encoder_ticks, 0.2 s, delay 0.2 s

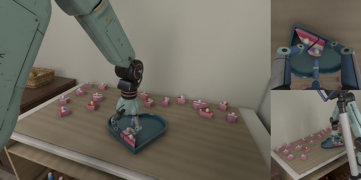R joints 13 15 115 5 40 -72, 400 -90 56, 1 1 -100, 56 83 1, 58, tips 0 -34 145, 33 19 146, -34 20 147. Torso joints 164. Base. Camera -73 -270 452, 87 28 -40, 32 -95 2
2193,2219,3352,2103,2498,1224,58,0,-34,145,33,19,146,-34,20,147,164,0,0,2048

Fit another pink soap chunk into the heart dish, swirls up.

2195,2222,3354,2108,2492,1218,56,0,-43,149,28,16,147,-28,16,147,163,0,0,2048
